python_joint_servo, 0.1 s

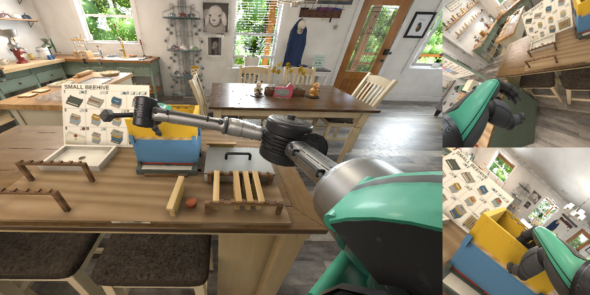R joints 81 34 -77 84 19 -80 77, 681 -208 1119, 37 -21 -90, 81 -41 43, 34, tips 15 22 124, 21 72 125, 4 72 125, -13 72 122, -27 74 109. L joints 51 110 -20 119 104 -75 22, 367 394 1272, 0 0 -100, -100 -1 0, 25, tips 15 -26 125, 24 -67 126, 7 -67 126, -10 -40 66, -21 -39 59. Torso joints 342. Base. Head -36 32. Camera 90 -52 1419, 67 -49 -56, -58 -81 2
right.servo_j([1.415, 0.594, -1.336, 1.458, 0.338, -1.400, 1.343])
right.gripper.move(0.034)
right.move_thumb(0.015, 0.022, 0.124)
right.move_index(0.021, 0.072, 0.125)
right.move_middle(0.004, 0.072, 0.125)
right.move_ring(-0.013, 0.072, 0.122)
right.move_little(-0.027, 0.074, 0.109)
left.servo_j([0.894, 1.926, -0.344, 2.080, 1.820, -1.307, 0.388])
left.gripper.move(0.025)
left.move_thumb(0.015, -0.026, 0.125)
left.move_index(0.024, -0.067, 0.126)
left.move_middle(0.007, -0.067, 0.126)
left.move_ring(-0.010, -0.040, 0.066)
left.move_little(-0.021, -0.039, 0.059)
torso.move(0.342)
base.move(0.000, 0.000, 0.000)
head.move(-0.621, 0.558)

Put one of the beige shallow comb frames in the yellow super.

right.servo_j([1.420, 0.594, -1.331, 1.459, 0.343, -1.405, 1.337])
right.move_middle(0.004, 0.071, 0.125)
right.move_ring(-0.013, 0.071, 0.122)
left.move_thumb(0.015, -0.027, 0.125)
left.move_ring(-0.010, -0.040, 0.065)
